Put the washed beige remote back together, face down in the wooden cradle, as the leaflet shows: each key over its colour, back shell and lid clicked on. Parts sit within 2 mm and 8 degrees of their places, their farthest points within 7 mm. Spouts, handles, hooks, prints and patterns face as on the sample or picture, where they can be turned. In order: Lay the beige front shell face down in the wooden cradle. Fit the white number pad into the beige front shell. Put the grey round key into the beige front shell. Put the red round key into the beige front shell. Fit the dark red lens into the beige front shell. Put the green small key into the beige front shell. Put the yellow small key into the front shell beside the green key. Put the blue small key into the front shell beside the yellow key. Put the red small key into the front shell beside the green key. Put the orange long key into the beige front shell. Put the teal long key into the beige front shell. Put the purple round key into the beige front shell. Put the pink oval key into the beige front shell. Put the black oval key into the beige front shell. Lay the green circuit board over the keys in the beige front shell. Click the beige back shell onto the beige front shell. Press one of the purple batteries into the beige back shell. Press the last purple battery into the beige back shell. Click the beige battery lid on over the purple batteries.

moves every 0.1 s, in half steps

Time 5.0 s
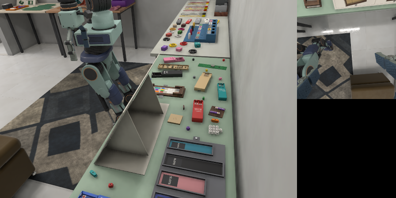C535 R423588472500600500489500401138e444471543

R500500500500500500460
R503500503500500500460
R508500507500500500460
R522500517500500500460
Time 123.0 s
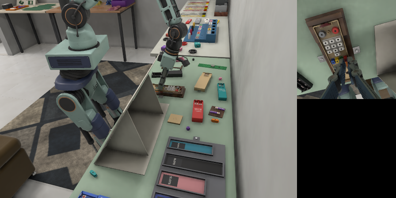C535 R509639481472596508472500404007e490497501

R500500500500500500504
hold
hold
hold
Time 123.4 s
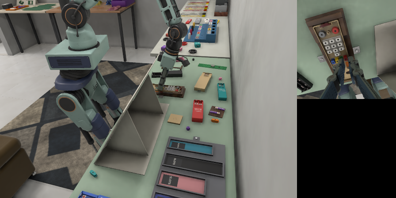C535 R509639481472596508472500404012e490497501

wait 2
R500492500500500500509
R500484500
R500478500
R503474497
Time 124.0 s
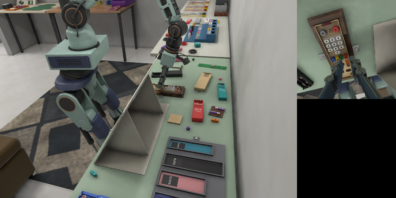C535 R510636481472596508472500404021e489495502

R510476485498502499500
R525480471498502496500
R545488449498502493500
R563496428497502492500
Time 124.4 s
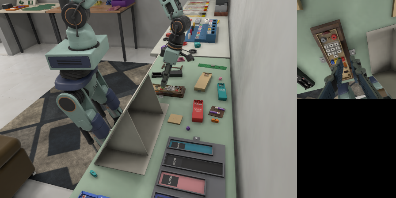C535 R515631474475597507471500404021e488494499

R574502416496502489500
R579502410495502488500
R582500407496502486500e524538460
R583500408496502486500e523542459
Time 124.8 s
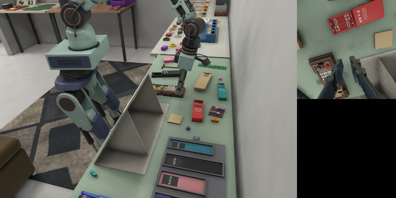C535 R532632455483598505470500405021e493502490

R584500406495502485500
R583500405495502485500
R583500405496502486500
R582504410495502488500
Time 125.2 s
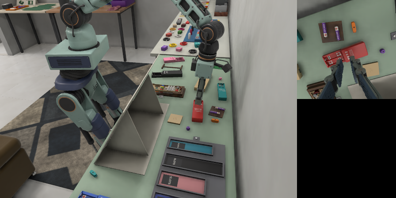C535 R550632435493600502468500405021e498513479

R571510422495502488500
R554514441496502489500
R532516464
R516518482498500496500
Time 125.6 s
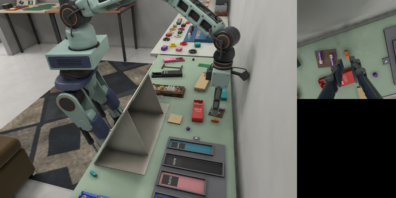C535 R562634421498600500467500406021e500526469

R507514495
R503508500
R502504501
hold
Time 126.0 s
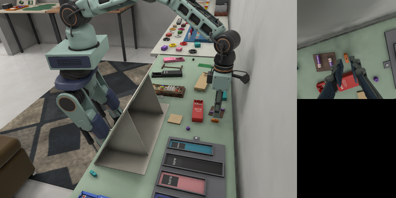C535 R563636420500600500467500406021e500528469

hold
hold
R500512500
R500524500
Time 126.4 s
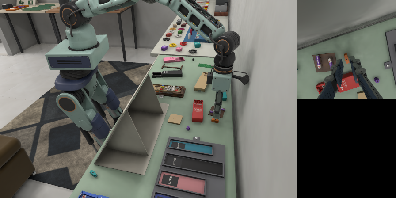C535 R563638420500600500467500406021e500529469

R500528500
R500526500
R500520500
R500514500
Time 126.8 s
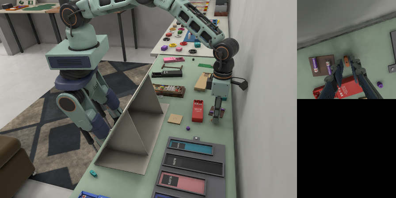C535 R563643420500600500467500406021e501532468

R500506500
hold
hold
R500500500500500500487
hold
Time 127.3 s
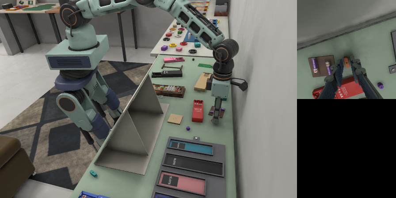C535 R563644420500600500467500406018e501533468

hold
hold
hold
hold
R500486500500500500497
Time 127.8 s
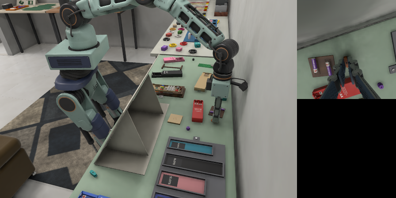C535 R563644420500600500467500406009e501533468

R500472500
R500456500
R496448505
R490452518
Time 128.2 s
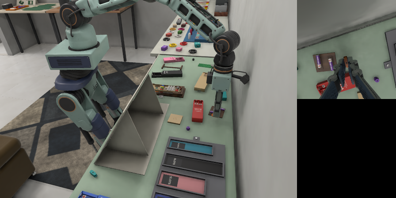C535 R562635421500600500467500406009e500526469

R481464537
R467482562500498500500
R453494584e486430562
R440500602
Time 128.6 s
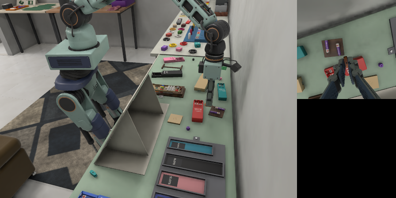C535 R555631433501600500468500405009e497512479

R435500605502498501500
R429500603500496503500
R425502601
R422502599502498501500
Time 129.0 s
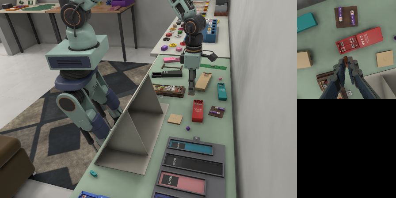C535 R543630453501600499469499405009e490497492

R416502596502498501500
R406500586
R401500573500498503500
R398502559
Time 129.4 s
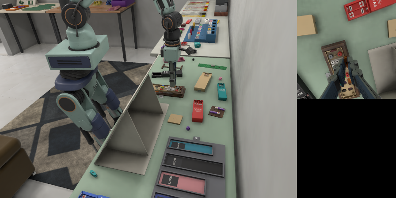C535 R521631475501600499471499404009e480486500

R401506546502498501500
R424510532502498501500
R449516519
R476520509
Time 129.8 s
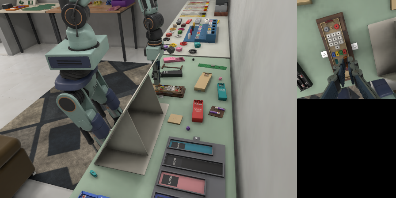C535 R504633482501600499472499404009e474481500

R492522503
R499518502
R501512498
R501506498
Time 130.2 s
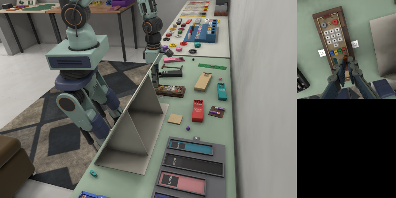C535 R503636483500600499472500404009e477484498

hold
hold
hold
R500504500
R500510500
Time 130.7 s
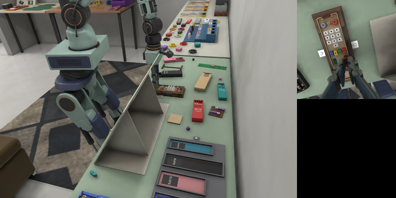C535 R503637483500600500472500404009e478484498

R502510501
R502508501
R500506500
R500506500
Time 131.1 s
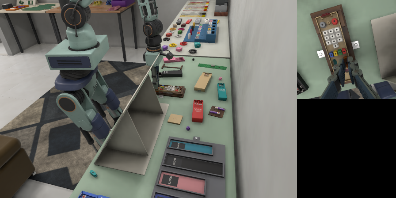C535 R503639483500600500472500404009e479485497

R500504500
R500502500
hold
hold
R500502500500500500504
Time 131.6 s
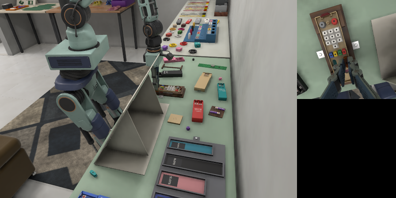C535 R503640483500600500472500404009e480486497

hold
R500500500
hold
hold
hold
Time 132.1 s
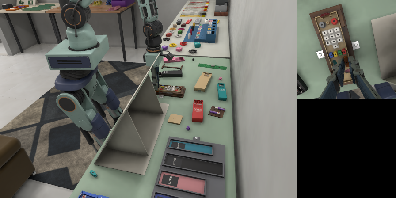C535 R503640483500600500472500404013e480486497

R500484500500500500525
R500466500
R499440502
R493422502e437454538
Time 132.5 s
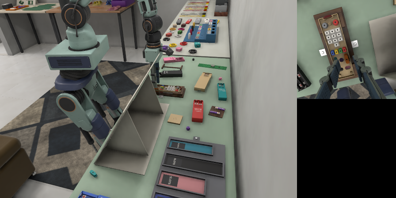C535 R503632483500600500472500404038e474481500

R479410497499494502500
R460406489499490502500
R435408465502484501500
R418420442502476501500
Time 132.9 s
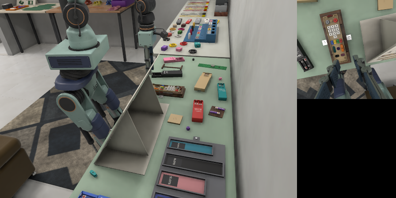C535 R495612480501600500479500402038e452468502

R426446411499472502500
R443468386497470503500
R454488377499470504500
R456496374499468502500
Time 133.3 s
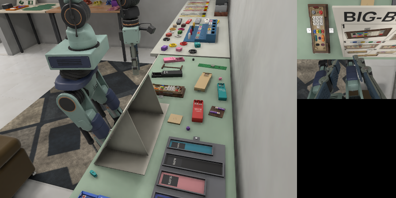C535 R481604458500600500501500400038e440465494

R453500374499468502500
R451502377499468502500
R451502377499468502500
R449502379497470500500
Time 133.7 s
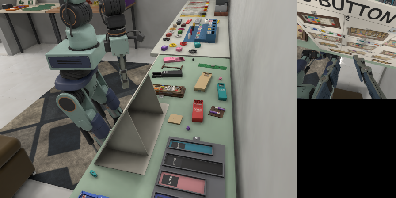C535 R471604431500600501525501403038e446468483

R452502381496470502500
R454500383496470502500
R454500383497470500500e515530431
R451502380500468500500
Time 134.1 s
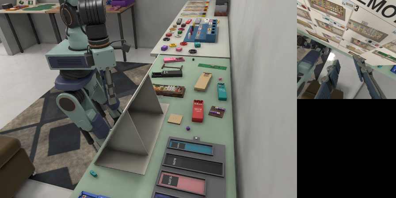C535 R460604405500600500546500411038e450474468

R452514381499470502500
R452528381497470500500
R452548378498470499500
R455566381498470499500
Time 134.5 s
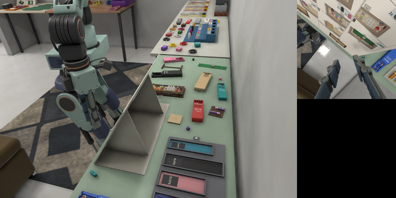C535 R450610379500600501566501425038e449485447

R470580394497474500500
R489586416496480499500
R504582450496488499500e505568449
R510574479497494500500
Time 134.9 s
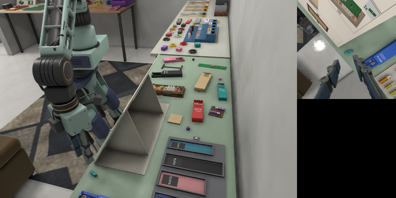C535 R446628361500600502576501436038e447503430

R512554495
R508536499
R504518501
hold
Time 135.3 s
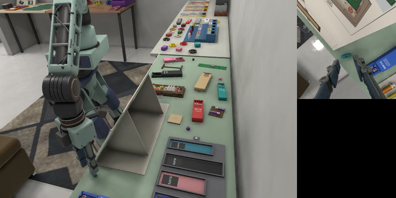C535 R447636360500600501577501436038e449509427

hold
R500500500
R500502500
R500512500
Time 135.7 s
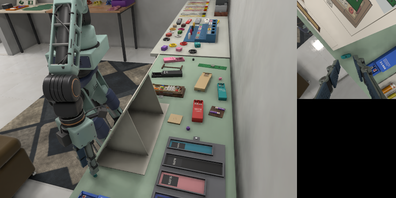C535 R447636361500600500577500436038e449509427

R500520500
R498526499
R498526499
R500520500
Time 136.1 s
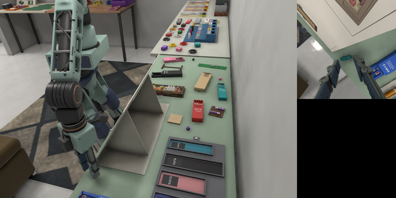C535 R447641360500600501577500436038e449512425

R500514500
hold
R500502500498498499500
hold
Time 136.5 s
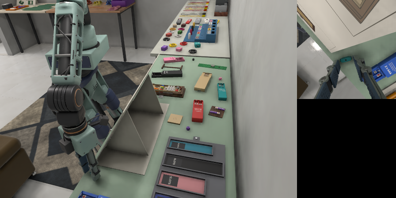C535 R447643360500600500577500437038e448513424

R500500500500500500500
hold
R500500500500500500486
hold
